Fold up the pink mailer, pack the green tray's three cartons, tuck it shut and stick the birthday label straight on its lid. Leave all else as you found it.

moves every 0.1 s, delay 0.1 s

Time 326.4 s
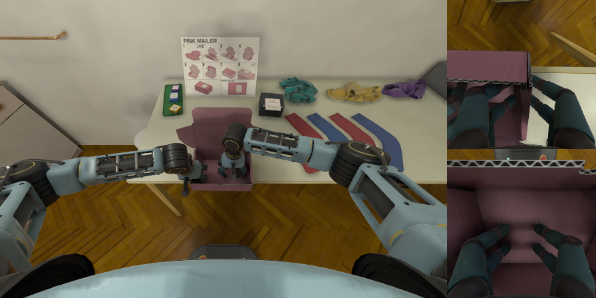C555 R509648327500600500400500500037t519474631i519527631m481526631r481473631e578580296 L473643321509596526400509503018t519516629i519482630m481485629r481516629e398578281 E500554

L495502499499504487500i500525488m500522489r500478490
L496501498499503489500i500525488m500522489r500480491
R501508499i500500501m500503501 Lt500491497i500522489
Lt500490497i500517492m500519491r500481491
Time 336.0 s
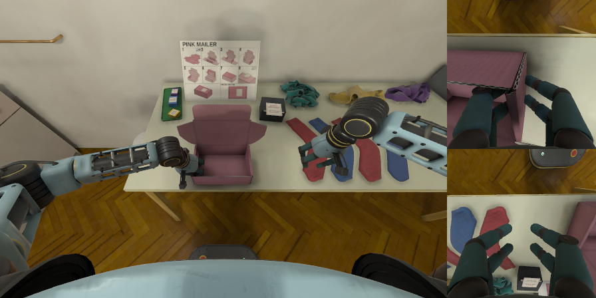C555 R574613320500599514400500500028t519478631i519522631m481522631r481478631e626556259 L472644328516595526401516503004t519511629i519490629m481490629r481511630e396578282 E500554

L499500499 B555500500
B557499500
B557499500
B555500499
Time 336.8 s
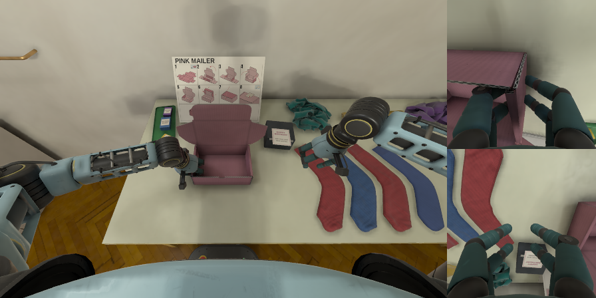C555 R574613319500599514400500500028t519478631i519522631m481522631r481478631e626556256 L472644327516595526401516503004t519511629i519490629m481490629r481511630e396577280 E500554

B518500500
B508500500
hold
hold
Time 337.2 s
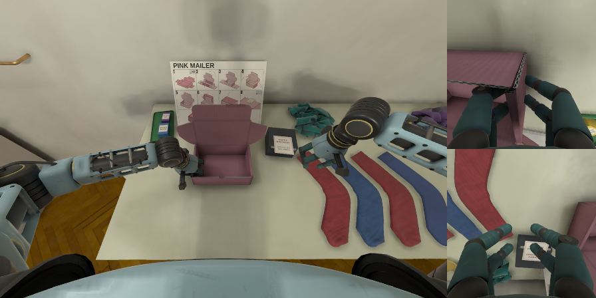C555 R574613319500599514400500500028t519478631i519522631m481522631r481478631e626556254 L472644326516595526401516503004t519511629i519490629m481490629r481511630e395577277 E500554

Li499514493r499483491
hold
hold
hold
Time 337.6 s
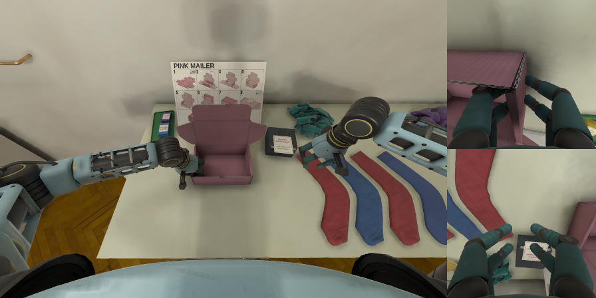C555 R574613320500599514400500500028t519478631i519522631m481522631r481478631e626556256 L472644327516595526401516502004t519511629i519490629m481490629r481510629e396578279 E500554

hold
R511511488502500500500 L499499499t500493498i499511495m499515492r499486494
R521522479504500500500 Lt500497499i500504498m500506497r500495498
R521521479 L499499499500501500500t500501500i500499500m500499500r500501500
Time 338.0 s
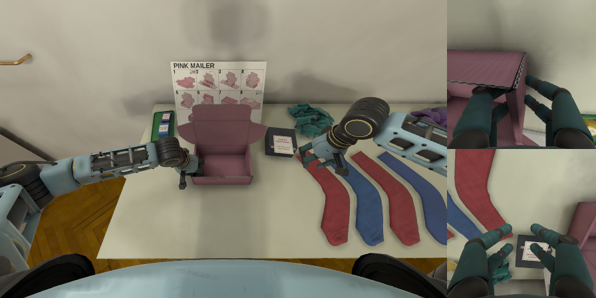C555 R576615318500599515400500500028t519478631i519522631m481522631r481478631e627554250 L472644327516595526401516503004t519511629i519490629m481490629r481511629e396577278 E500554

R512511487 L499499498t500503500i500497500m500497500r500503500
L499499498500501499500t500505500i500495500m500496500r500505500
L498499499t500502500i500497500m500498500r500503500
L499496499500501500500t500507501i500492501m500492501r500508501
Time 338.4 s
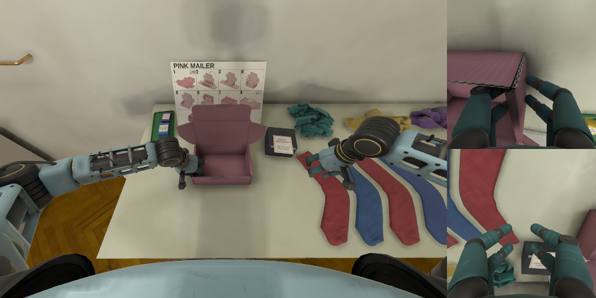C555 R580619314500598518400500500028t519478631i519522631m481522631r481478631e628553246 L471644327516595526401516503010t519514629i519487629m481487629r481514630e395577279 E500554

L499490498500500502500t500507501i500492501m500492501r500508501
L500475498500499505500t500507501i500492501m500492502
L500461499500498508500t500506501i500492501m500492502r500507501
L495455499500498510500t500516501i500483501m500482501r500517501
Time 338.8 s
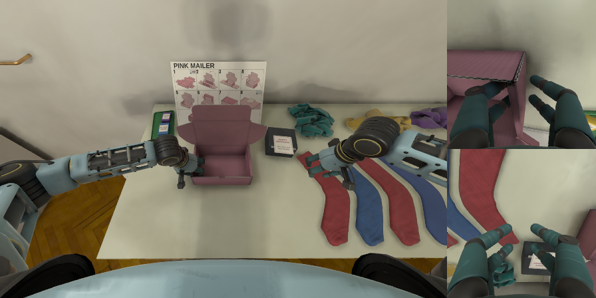C555 R580619314500598517400500500028t519478631i519522631m481522631r481478631e628553246 L471639327514596526401513503027t519522630i519479630m481479630r481522631e396575280 E500554

L486458498498498509500t500520500i500479500m500479500r500521500
L469468496496498507500t500517500i500483500
L453479494495499504500
L443487493494499502500
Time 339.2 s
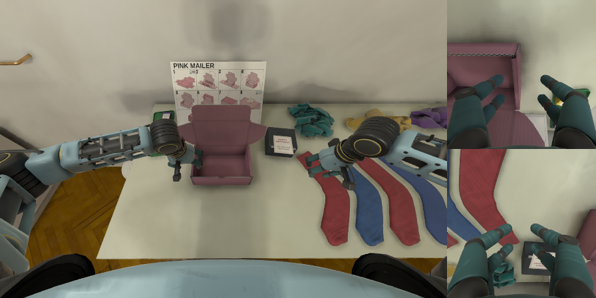C555 R580619314500598517400500500028t519478631i519522631m481522631r481478631e628553246 L467627326505597524400504501062t519540631i519462631m481461631r481539631e394571281 E500554

L439490492493500501500i500498500m500498500
L438491492493500501500
L438491492492500502500
L439491492493500502500
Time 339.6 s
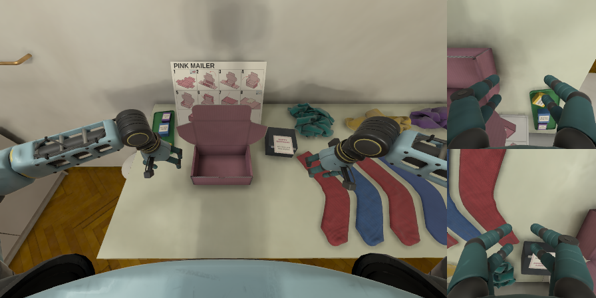C555 R580619314500598517400500500028t519478631i519522631m481522631r481478631e628553246 L445623323503599516400503501069t519543631i519458631m481457631r481543631e382563266 E500554

L439491492493500502500
L439491492493499501500
L439491492493499501500
L439491492493500501500
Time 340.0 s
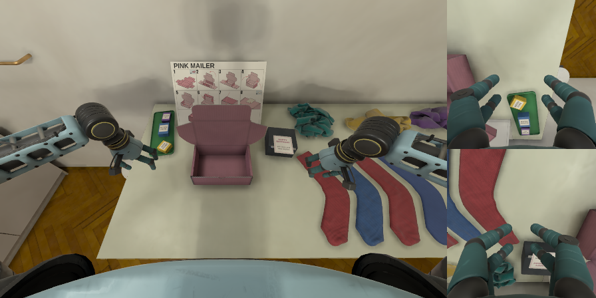C555 R580619314500598517400500500028t519478631i519522631m481522631r481478631e628553246 L424620321502600508400502500069t519543631i519457631m481457631r481543631e376557255 E500554

L442491492493500502500
L459493494
L479496497497500501500
hold
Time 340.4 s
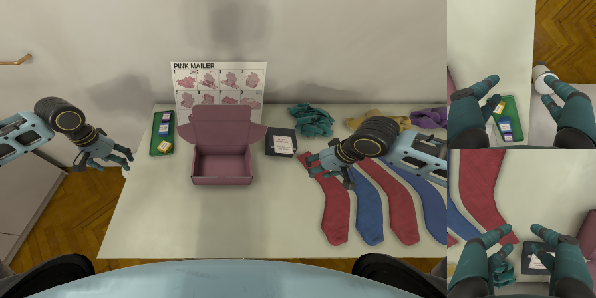C555 R580619314500598517400500500028t519478631i519522631m481522631r481478631e628553246 L407617318501600501400501500069t519543631i519457631m481457631r481543631e375554249 E500554

hold
hold
hold
hold
